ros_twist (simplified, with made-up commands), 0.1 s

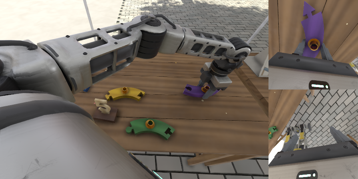R 306 -352 286, 0 0 -100, 0 -100 0, 110. L 541 -9 42, 0 0 -100, -74 -67 0, 50. Base. Head 37 52. Camera 100 45 457, 49 38 -78, 61 -80 0

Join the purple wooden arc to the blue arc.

right_twist: {linear: {x: 0.000, y: 0.000, z: 0.000}, angular: {x: 0.00, y: 0.00, z: 0.00}}
right_gripper: {position: 0.110}
left_twist: {linear: {x: -0.138, y: 0.170, z: 0.070}, angular: {x: -0.02, y: 0.01, z: 0.19}}
left_gripper: {position: 0.040}
cmd_vel: {linear: {x: 0.000, y: 0.000}, angular: {z: 0.00}}
head: {pan: 0.00, tilt: 0.00}
